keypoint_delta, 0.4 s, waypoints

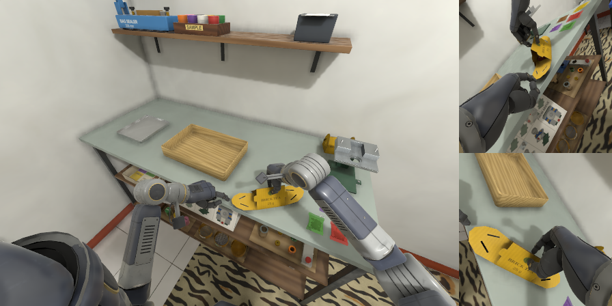R 153 499 377, 0 100 0, -16 0 99, 6, tips 16 30 122, 17 58 124, 7 43 65, -10 40 58, -22 40 53. L -65 546 330, 18 98 10, -84 21 -50, 0, tips 32 -78 94, 29 -109 122, 5 -40 64, -10 -38 59, -22 -37 55. Base. Camera 1370, 0 66 75, 100 0 0

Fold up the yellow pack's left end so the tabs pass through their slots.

R500500501499500502501500494t500501500i499500500m500500500r500501499l501500500 L510520500500500500500500500t501500500i500500500m500500500r500500499l500500500 B500500500
